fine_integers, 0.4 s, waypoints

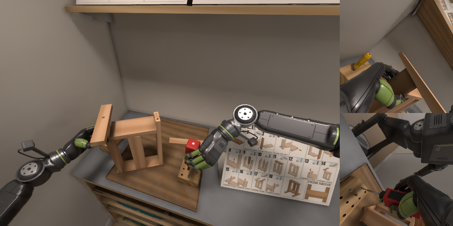R 375 -168 206, 45 55 -71, -83 54 -11, 36, tips 15 21 124, 22 73 126, 5 71 125, -12 70 122, -27 68 110. L 515 138 253, 0 -100 0, -100 0 0, 53, tips 15 -14 124, 21 -82 125, 4 -82 125, -13 -82 122, -27 -77 109. Base. Head -13 38. Camera 107 -19 639, 77 -17 -61, -22 -98 0
37538,-16767,20648,-11840,20749,3536,3573,1534,2125,12423,2174,7252,12553,460,7145,12538,-1216,6972,12206,-2681,6840,10951,51479,13830,25280,12099,-12109,12153,5310,1507,-1393,12413,2084,-8178,12532,388,-8229,12549,-1253,-8248,12175,-2741,-7717,10911,0,0,0,-2222,6586

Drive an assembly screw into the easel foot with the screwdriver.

37449,-16751,20551,-11840,20746,3539,2073,1631,6225,10823,2061,4826,11839,484,6015,12199,-1174,6331,12051,-2682,6579,10909,51476,13835,25264,12098,-12085,12147,3833,1844,-6594,10315,2023,-5177,11830,461,-6421,12121,-1214,-7441,12078,-2747,-7698,10912,-18,-3,3,-2222,6586
